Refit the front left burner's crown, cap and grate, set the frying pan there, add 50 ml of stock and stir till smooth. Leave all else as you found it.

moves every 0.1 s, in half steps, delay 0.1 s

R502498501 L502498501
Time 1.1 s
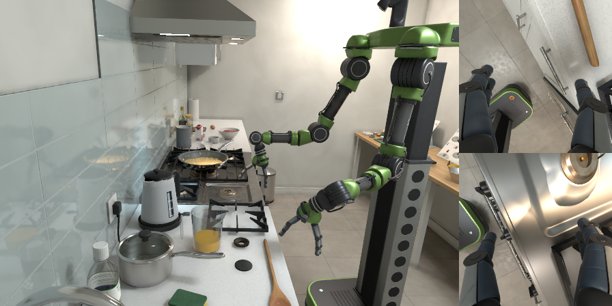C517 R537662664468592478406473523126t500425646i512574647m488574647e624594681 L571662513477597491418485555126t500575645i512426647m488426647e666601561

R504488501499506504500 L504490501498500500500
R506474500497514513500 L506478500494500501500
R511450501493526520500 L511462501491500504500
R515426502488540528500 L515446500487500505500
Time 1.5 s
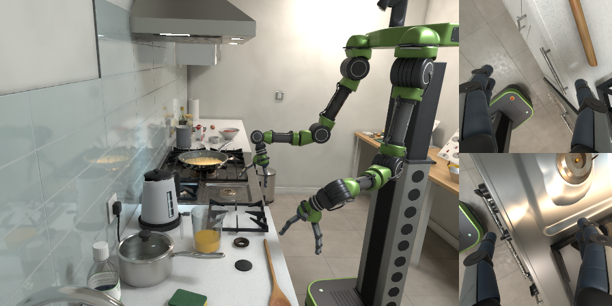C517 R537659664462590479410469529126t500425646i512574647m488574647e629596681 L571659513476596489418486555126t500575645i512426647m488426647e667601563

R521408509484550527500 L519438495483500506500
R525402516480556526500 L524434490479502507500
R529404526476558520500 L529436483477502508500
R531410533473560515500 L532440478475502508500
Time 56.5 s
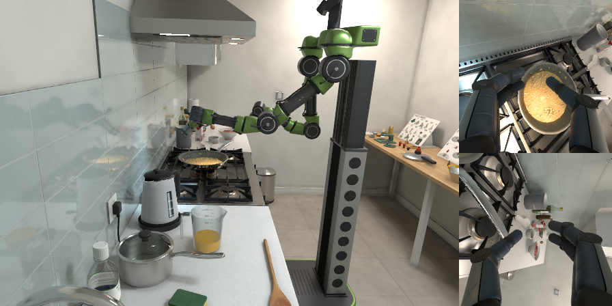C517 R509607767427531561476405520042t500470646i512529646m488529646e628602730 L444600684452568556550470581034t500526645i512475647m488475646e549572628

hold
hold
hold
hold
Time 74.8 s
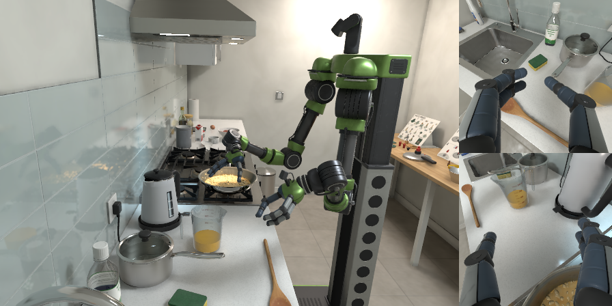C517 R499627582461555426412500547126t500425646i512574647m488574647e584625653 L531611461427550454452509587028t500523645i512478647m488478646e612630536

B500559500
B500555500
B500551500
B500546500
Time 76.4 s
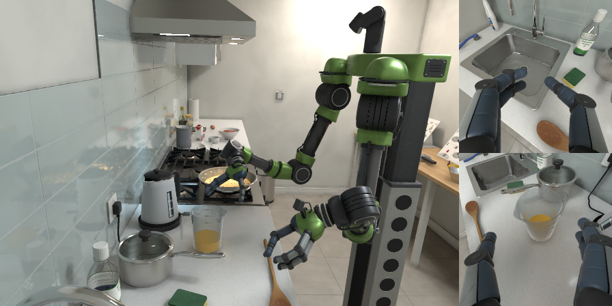C517 R500627535461555426412500547126t500425646i512574647m488574647e585625605 L532611414427550454452509587028t500523645i512478647m488478646e613630488

R485542489
R480554484
R479562481
R478564477
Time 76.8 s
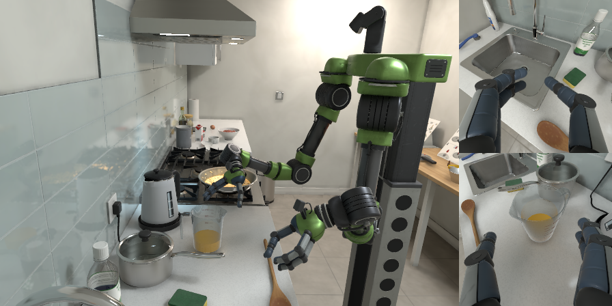C517 R498632533461555426412500547126t500425646i512574647m488574647e584625604 L532611414427550454452509587028t500523645i512478647m488478646e613630488

R476554471500502500500
R475542465
R475528459
R477518456
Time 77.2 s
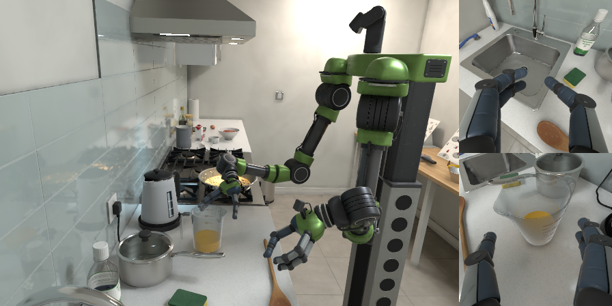C517 R493642528461555426412500547126t500425646i512574647m488574647e582624602 L532611414427550454452509587028t500523645i512478647m488478646e613630488

R477512456
R477508456
R480508462
R484506469
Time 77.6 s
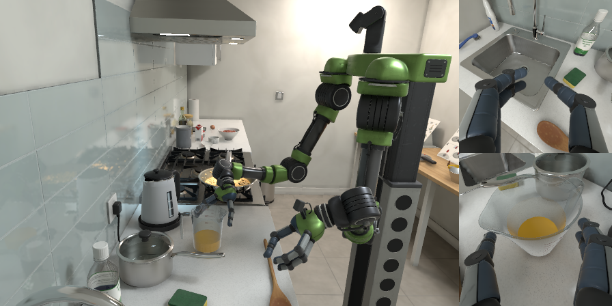C517 R489645521460555426412500547126t500425646i512574647m488574647e577621599 L532611414427550454452509587028t500523645i512478647m488478646e613630488

R491504482
R496500491
hold
hold
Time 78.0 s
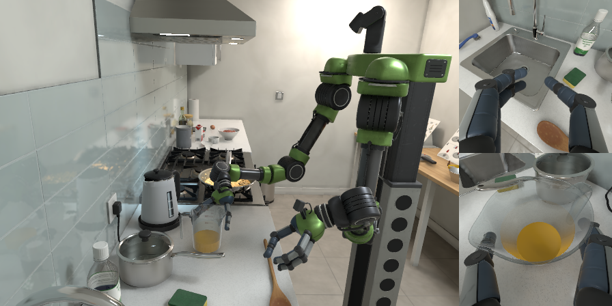C517 R487646516460555426412500547126t500425646i512574647m488574647e574619597 L532611414427550454452509587028t500523645i512478647m488478646e613630488

hold
hold
hold
R501498504
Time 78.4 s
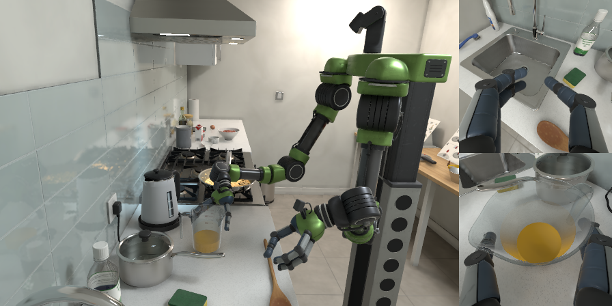C517 R487646516460555426412500547126t500425646i512574647m488574647e574619597 L532611414427550454452509587028t500523645i512478647m488478646e613630488

hold
hold
Ri500495500m500495500
hold
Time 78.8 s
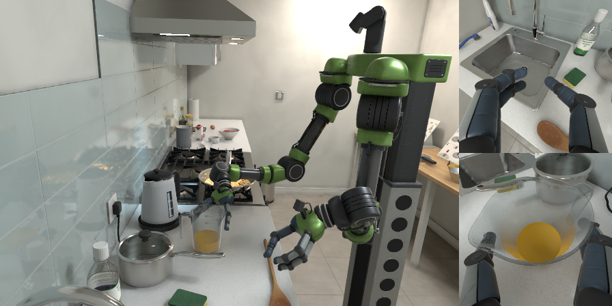C517 R487646516460555426412500547126t500425646i512574647m488574647e574619597 L532611414427550454452509587028t500523645i512478647m488478646e613630488

Ri500495500m500495500
Ri500496500m500496500
Ri500495500m500496500
Ri500496500m500496500
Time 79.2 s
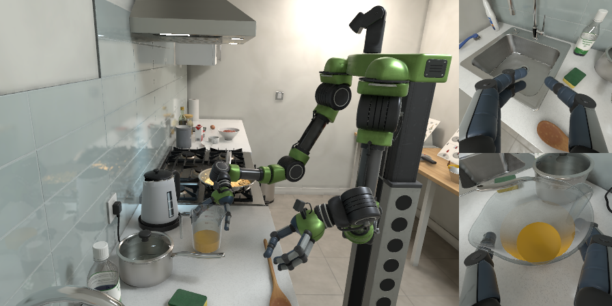C517 R487646516460555426412500548126t500425646i512568647m488567647e574619597 L532611414427550454452509587028t500523645i512478647m488478646e613630488

Ri500501500m500496500
Rm500496500
Rm500499500
Rt500510503i500492501m500494501
Rt500520505i500484502m500487502
Rt500527507i500478503m500480503
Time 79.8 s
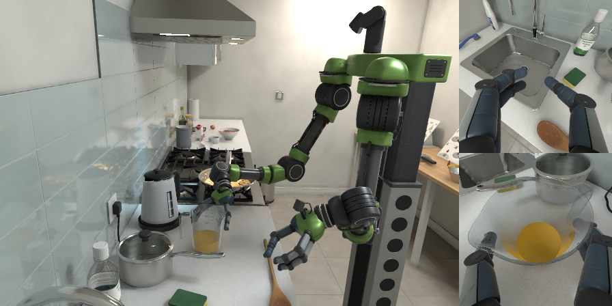C517 R487646516460555426412500548120t500428646i512565647m488563647e574619597 L532611414427550454452509587028t500523645i512478647m488478646e613630488

Rt500522505m500478502
Rt500521504i500476503m500476502
hold
hold
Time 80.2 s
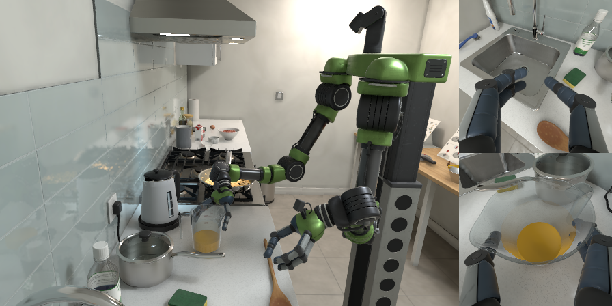C517 R487646516460555426412500548114t500433648i512565647m488563647e574619597 L532611414427550454452509587028t500523645i512478647m488478646e613630488

hold
R502484501
R503468503
R501444506
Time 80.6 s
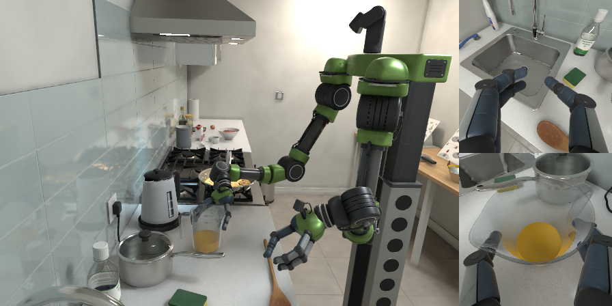C517 R487644516460555427412500548114t500434648i512565647m488563647e574619597 L532611414427550454452509587028t500523645i512478647m488478646e613630488

R504426516500502500500
R507414535500508502500
R511412559500514502500t500518504i500475502m500475502
R514414581501518504500
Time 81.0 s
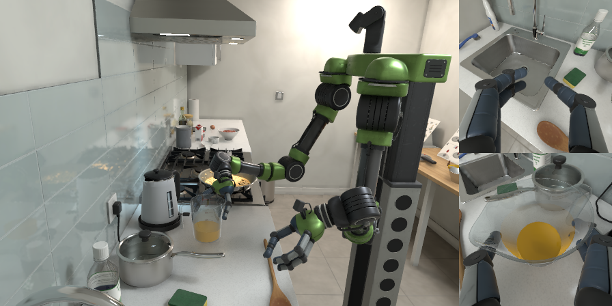C517 R487634519459555428413500550114t500434648i512565647m488563647e574619597 L532611414427550454452509587028t500523645i512478647m488478646e613630488

R515416593501520504500
R517418601501522504500
R516422605501524504500
R517430609501526504500
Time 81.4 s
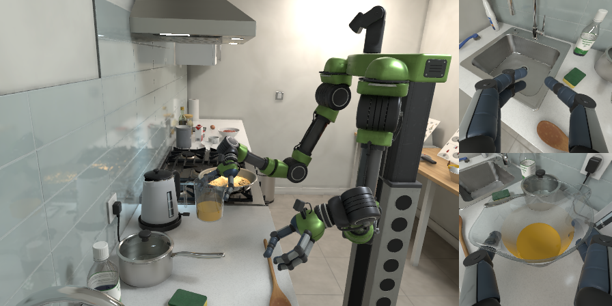C517 R488621534450555433419498559114t500433647i512565647m488562647e579622602 L532611414427550454452509587028t500523645i512478647m488478646e613630488

R516438614501526504500
R517452619501526504500
R518462623501528504500
R519476625501528504500
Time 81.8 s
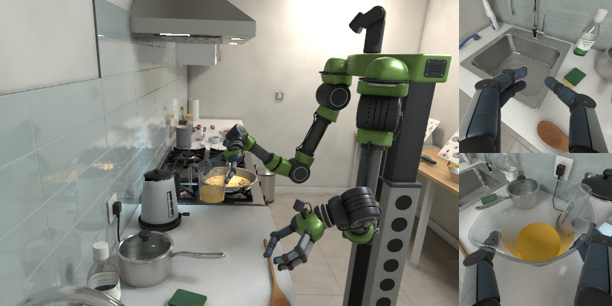C517 R490612552440555442429496570114t500433647i512565647m488562647e584625608 L532611414427550454452509587028t500523645i512478647m488478646e613630488

R519484627501530504500
R520492629503530505500
R520496629503530505500
R519498627503530505500
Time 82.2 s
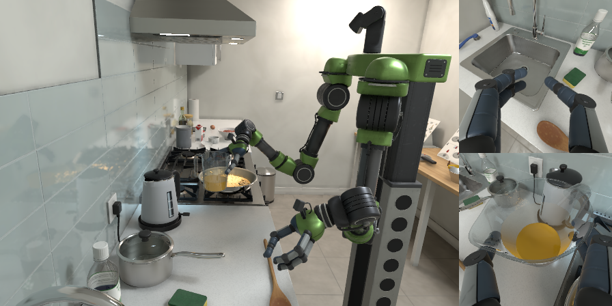C517 R493609576429553455443494582114t500433647i512565647m488562647e593628614 L532611414427550454452509587028t500523645i512478647m488478646e613630488

R517498628503530503500t500517504
R517498628503530503500
R517498628503530503500
R519498627501530504500
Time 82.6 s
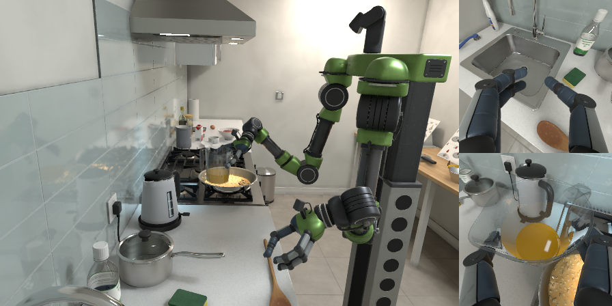C517 R495609594422553466456492589114t500432647i512564647m488562647e598629616 L532611414427550454452509587028t500523645i512478647m488478646e613630488

R519500627501530504500
R519500627503530505500
R519502625503532505500
R519504625503532505500
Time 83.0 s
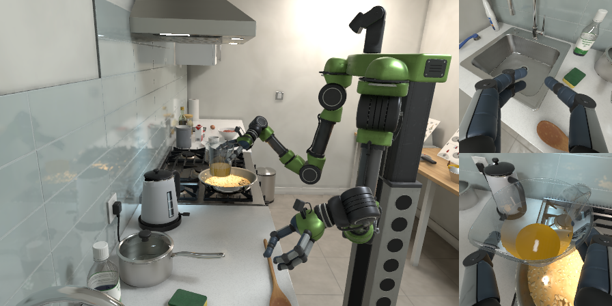C517 R497610615417551480471490595114t500432647i512564647m488562647e603630618 L532611414427550454452509587028t500523645i512478647m488478646e613630488

R517504619503530503500
R514502587
R508500549500512502500
hold
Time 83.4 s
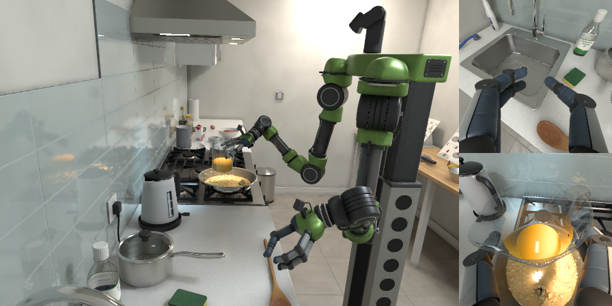C517 R499611633414550493486489598114t500432647i512564647m488562647e606631620 L532611414427550454452509587028t500523645i512478647m488478646e613630488

R503498503
hold
hold
hold
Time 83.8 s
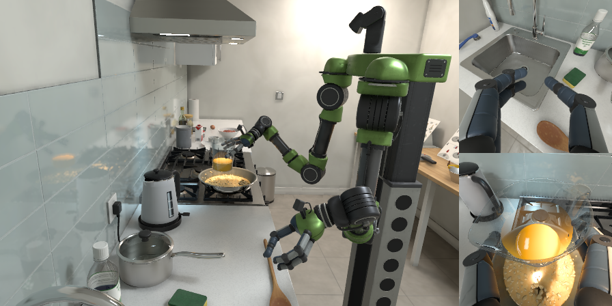C517 R499611634413550494487489599114t500432647i512564647m488562647e607631620 L532611414427550454452509587028t500523645i512478647m488478646e613630488

hold
R504498499
hold
hold
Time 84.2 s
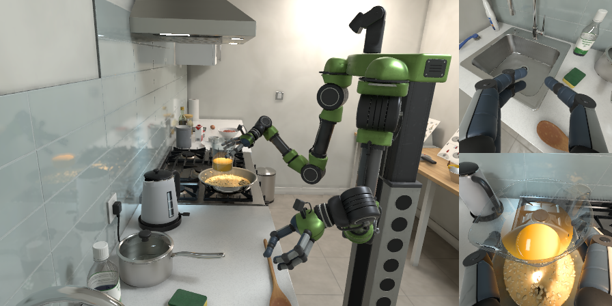C517 R499611634413550494487489599114t500432647i512564647m488562647e607631619 L532611414427550454452510587028t500523645i512478647m488478646e613630488

hold
R509500535505508503500
R513506569510516508500
R513512583517518512500
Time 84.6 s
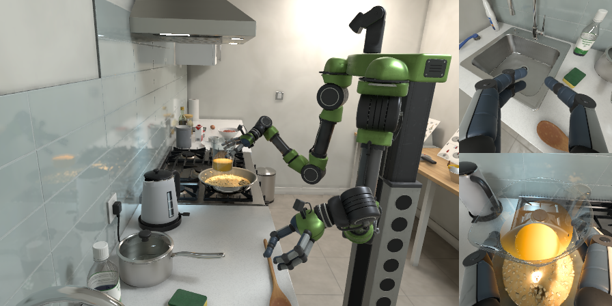C517 R500611636413549496489488599114t500432647i512564647m488562647e607631619 L532611414427550454452509587028t500523645i512478647m488478646e613630488

R510514574523516517500t500517504
R506514548528510520500
R502514526530506521500
R501516512532502519500
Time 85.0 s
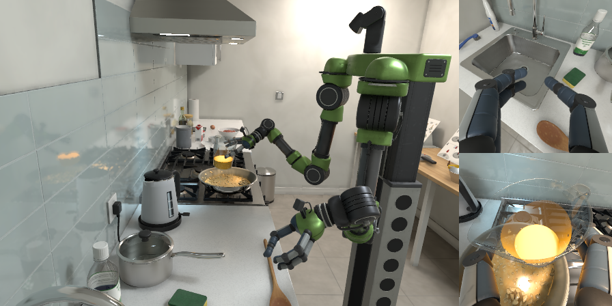C517 R500614647409541509498475597114t500432647i512564647m488561647e611631618 L532611414427550454452510587028t500523645i512478647m488478646e613630488

R501516506532502519500
R501518504532500519500
R502520501532500519500
R502520501532500519500
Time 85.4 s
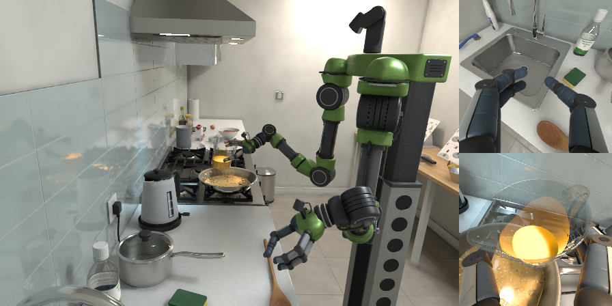C517 R500617649405527516503457590114t500431647i512563647m488561647e618631613 L532611414427550454452509587028t500523645i512478647m488478646e613630488

R502520501530500519500
R504518499527500518500
R504516499525500516500
R504516499522500515500
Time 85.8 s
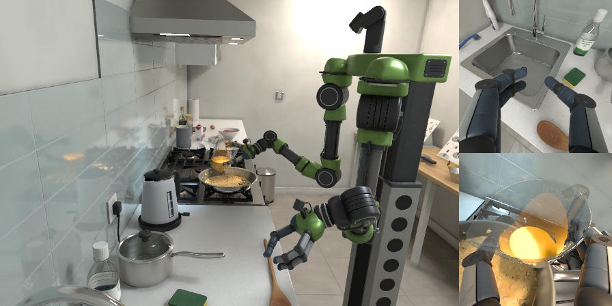C517 R500620649403516519507445583114t500431647i512563647m488561647e623631610 L532611414427550454452509587028t500523645i512478647m488478646e613630488

R504512499522500513500
R504510499519500512500
R504508499517500510500
R504508499517500510500
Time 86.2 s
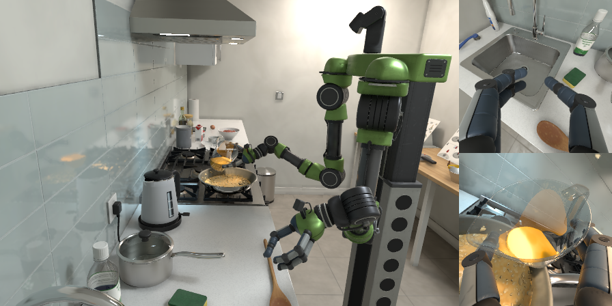C517 R500622648402506520512436576114t500431646i512563647m488560647e627631607 L532611414427550454452509587028t500523645i512478647m488478646e613630488

R504508499515500511500
R504506499515500511500
R504506499515500509500
R504504499512500507500
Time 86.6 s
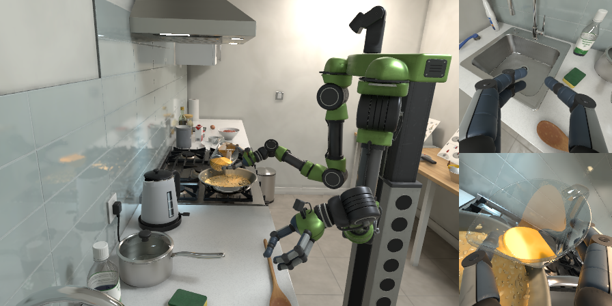C517 R500623648402499520515431570114t500430646i512563647m488560647e630630606 L532611414427550454452509587028t500523645i512478647m488478646e613630488

R504504499510500508500
hold
R502500500505500503500
hold
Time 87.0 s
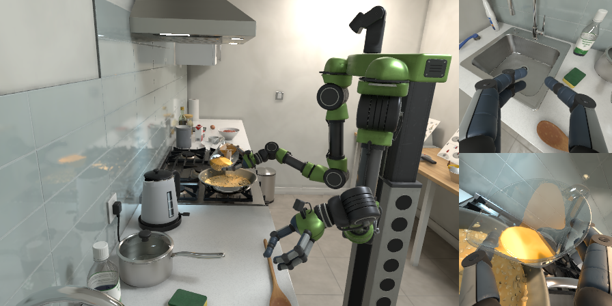C517 R500624648402496520517428567114t500430646i512563647m488560647e631630605 L532611414427550454452509587028t500523645i512478647m488478646e613630488

hold
hold
hold
hold
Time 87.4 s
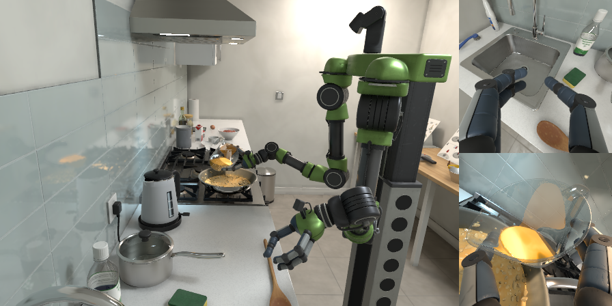C517 R500624648402496520517428567114t500430646i512563647m488560647e631630605 L532611414427550454452509587028t500523645i512478647m488478646e613630488

hold
hold
hold
hold
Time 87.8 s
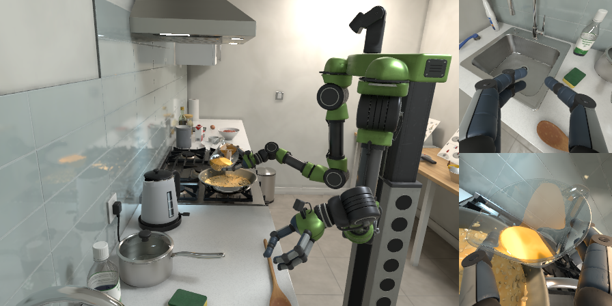C517 R500624648402496520517428567114t500430646i512563647m488560647e631630605 L532611414427550454452509587028t500523645i512478647m488478646e613630488

hold
R504496499505500505500
R504496499510500508500
R505496497515500509500
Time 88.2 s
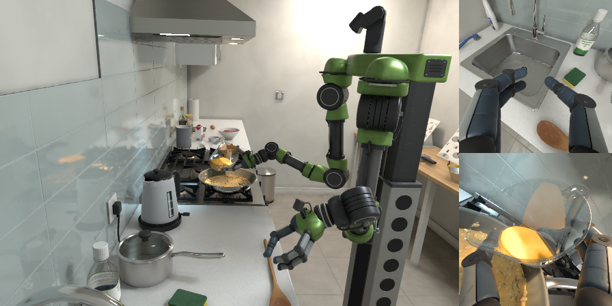C517 R500624648402495520518427566114t500430646i512562647m488560647e631630605 L532611414427550454452509587028t500523645i512478647m488478646e613630488

R505494497515500509500
R505496497515500509500
R503496497514500507500
R504496499512500507500
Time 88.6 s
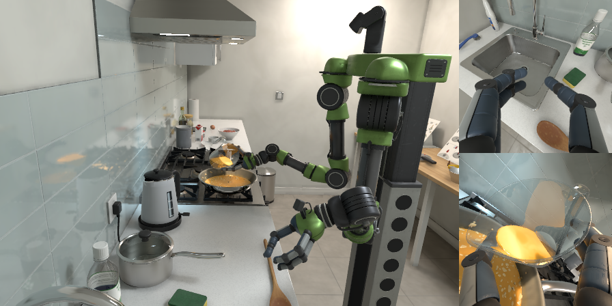C517 R501624647403489519521423560114t500430646i512562647m488560647e632630605 L532611414427550454452509587028t500523645i512478647m488478646e613630488

R504496499510500506500
hold
hold
hold
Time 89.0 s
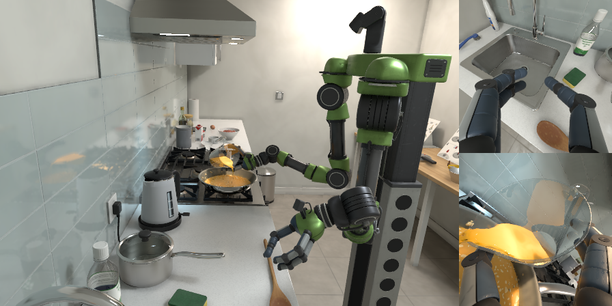C517 R501623647403485519523421557114t500430646i512562647m488560647e633630604 L532611414427550454452509587028t500523645i512478647m488478646e613630488

hold
hold
hold
hold
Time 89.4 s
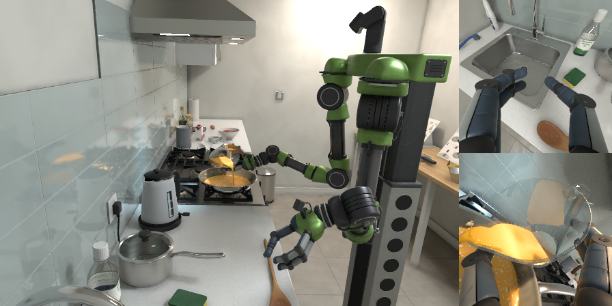C517 R501623647403485519523421557114t500430646i512562647m488560647e633630604 L532611414427550454452509587028t500523645i512478647m488478646e613630488

hold
hold
hold
Rt500518504i500478502
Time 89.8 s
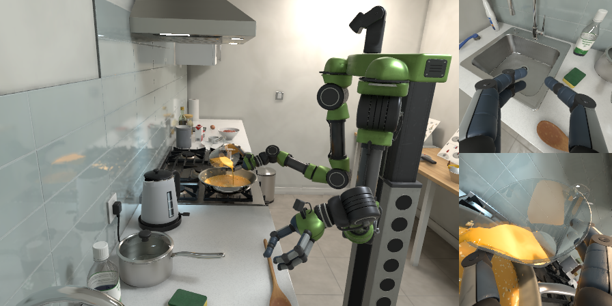C517 R501623647403485519523421557114t500430646i512562647m488560647e633630604 L532611414427550454452509587028t500523645i512478647m488478646e613630488

hold
hold
hold
hold
